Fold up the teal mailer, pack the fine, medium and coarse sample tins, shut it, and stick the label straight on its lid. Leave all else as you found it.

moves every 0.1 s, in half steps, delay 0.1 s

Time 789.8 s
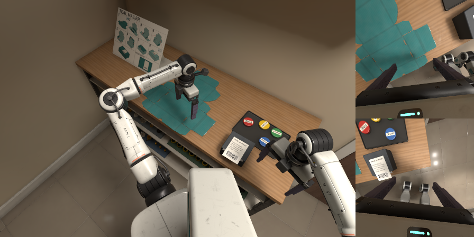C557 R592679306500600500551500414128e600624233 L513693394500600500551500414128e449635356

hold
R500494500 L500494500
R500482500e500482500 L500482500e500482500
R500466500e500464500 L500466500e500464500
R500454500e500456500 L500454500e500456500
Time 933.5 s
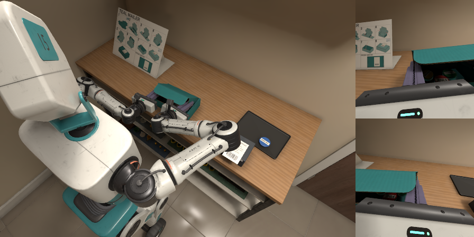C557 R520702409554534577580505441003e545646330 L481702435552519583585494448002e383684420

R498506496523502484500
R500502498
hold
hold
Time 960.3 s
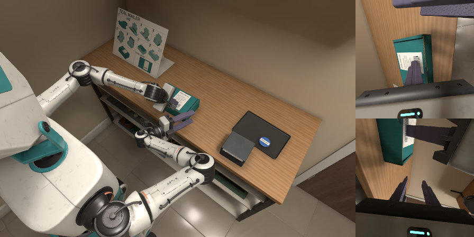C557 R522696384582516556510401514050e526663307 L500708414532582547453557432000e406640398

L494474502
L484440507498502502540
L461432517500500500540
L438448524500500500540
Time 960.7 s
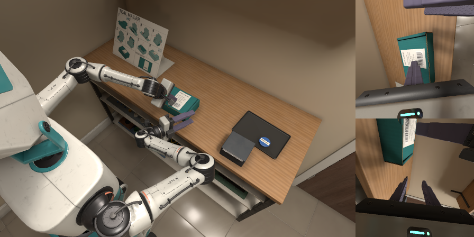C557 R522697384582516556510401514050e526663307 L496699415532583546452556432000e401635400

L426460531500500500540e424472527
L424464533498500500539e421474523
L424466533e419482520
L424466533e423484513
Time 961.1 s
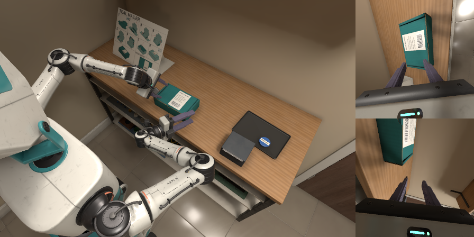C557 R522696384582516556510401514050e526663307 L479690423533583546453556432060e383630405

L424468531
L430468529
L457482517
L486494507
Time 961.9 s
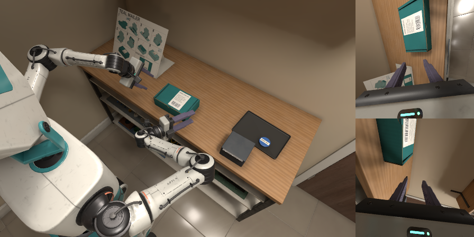C557 R522697384582516556510401514050e526663307 L465684429532583545452556432060e368628407

hold
hold
hold
hold
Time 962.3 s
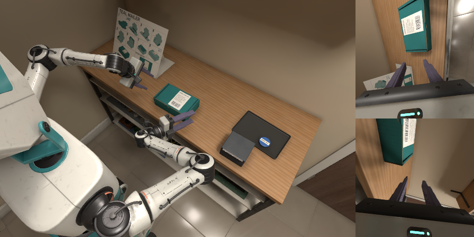C557 R522697384582516556510401514050e526663307 L465684429532583545452556432060e369628406

hold
hold
hold
hold
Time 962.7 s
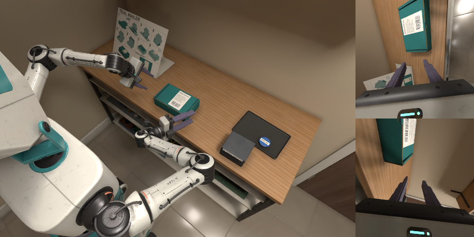C557 R522697384582516556510401514050e526663307 L465684429532583545452556432060e369628406

done
